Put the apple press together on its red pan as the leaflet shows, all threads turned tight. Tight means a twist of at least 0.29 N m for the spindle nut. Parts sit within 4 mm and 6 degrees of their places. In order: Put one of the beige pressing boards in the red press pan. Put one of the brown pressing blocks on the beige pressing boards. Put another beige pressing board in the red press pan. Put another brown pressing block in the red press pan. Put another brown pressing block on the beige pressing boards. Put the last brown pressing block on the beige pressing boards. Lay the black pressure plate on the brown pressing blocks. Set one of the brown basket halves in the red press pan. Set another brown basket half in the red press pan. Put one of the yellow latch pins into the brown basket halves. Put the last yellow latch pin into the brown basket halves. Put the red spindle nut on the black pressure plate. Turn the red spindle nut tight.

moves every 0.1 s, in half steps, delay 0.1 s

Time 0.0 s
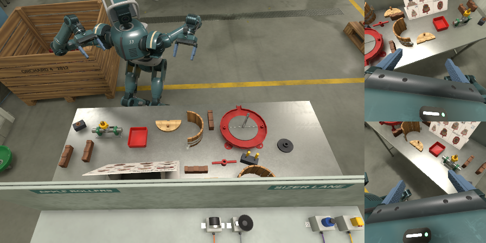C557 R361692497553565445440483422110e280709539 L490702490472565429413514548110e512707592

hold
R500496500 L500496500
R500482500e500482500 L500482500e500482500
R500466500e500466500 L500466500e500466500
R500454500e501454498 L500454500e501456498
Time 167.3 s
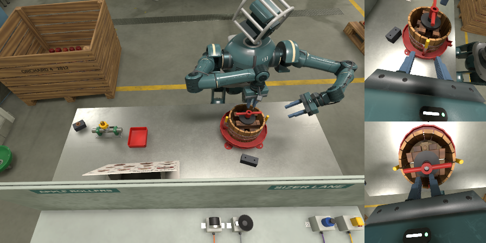C557 R575719409502599485401500488030e500678420 L628727404421561500499500600050e719708462

R404498475471496498500
R403498477469498496500
R403498477470498495500
R401498476472498496500
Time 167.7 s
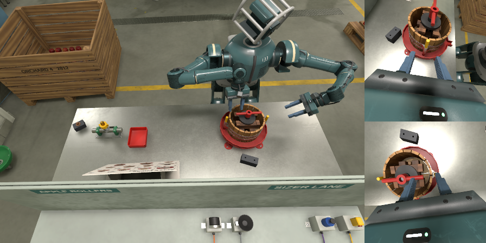C557 R554719404506592462401501486050e478684433 L628727404421561500499500600050e719708462

R401496476471498498500
R403496477469496496500
R403496477470496495500
R403496477470498495500
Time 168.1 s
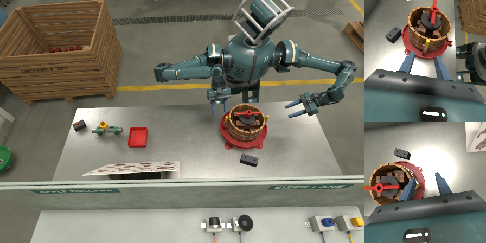C557 R532718399510581443401500483050e460694457 L628727404421561500499500600050e719708462

R403494477470498495500
R407494478470498495500
R415494480473498494500
R432496487479500496500
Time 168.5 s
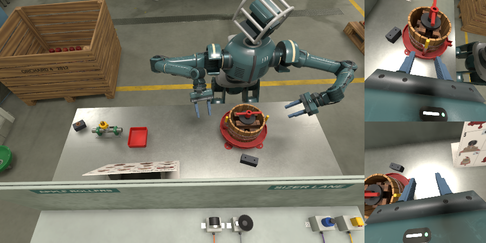C557 R512717394514567427402500481050e454702485 L628727404421561500499500600050e719708462

R452496490485500497500
R476498494
hold
hold
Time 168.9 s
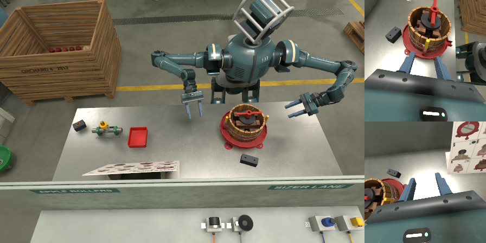C557 R506717393515562423402500481050e454703493 L628727404421561500499500600050e719708462

hold
R500500500
hold
hold
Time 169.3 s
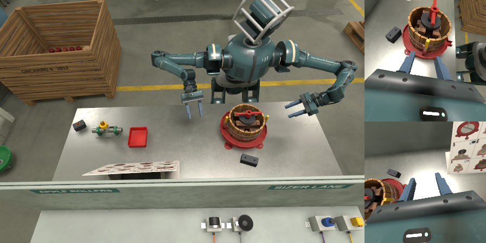C557 R506717393515562423402500481050e454703493 L628727404421561500499500600050e719708462

hold
hold
hold
hold
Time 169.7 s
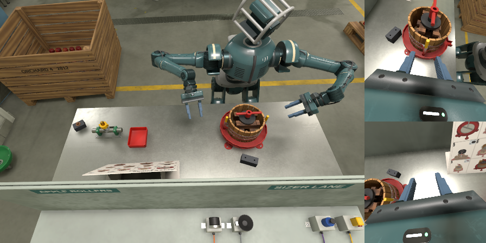C557 R506717393515562423402500481050e454703493 L628727404421561500499500600050e719708462

done
